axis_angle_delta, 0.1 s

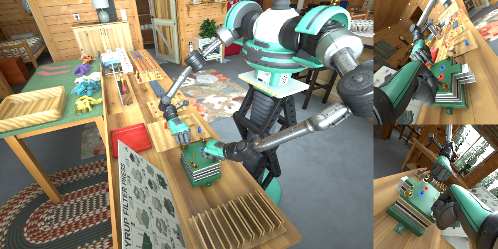R 462 35 113, -3 34 -94, -9 94 34, 0, tips 21 44 80, 18 42 122, 6 43 75, -10 40 66, -22 39 60. L 409 150 114, 11 -32 -94, -28 90 -34, 0, tips 21 -43 81, 18 -44 123, 7 -44 74, -10 -40 66, -22 -38 60. Base. Camera 735 661 719, -33 -74 -58, -90 44 -5

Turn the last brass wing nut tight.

right position: 1.5 0.6 0.1; rotation: 0.08 -0.67 -0.74 0.2; thumb: 0.0 0.0 0.0; index: -0.1 0.4 0.2; middle: 0.0 0.0 0.0; ring: 0.0 -0.1 0.1; little: 0.0 0.0 0.0
left position: -1.6 -0.6 0.0; rotation: -0.99 -0.09 -0.05 0.1; thumb: 0.1 -0.1 0.0; index: -0.1 -0.5 0.2; middle: 0.0 0.0 0.0; ring: 0.0 0.0 0.0; little: 0.0 0.0 0.1
base: 0.0 0.0 0.0
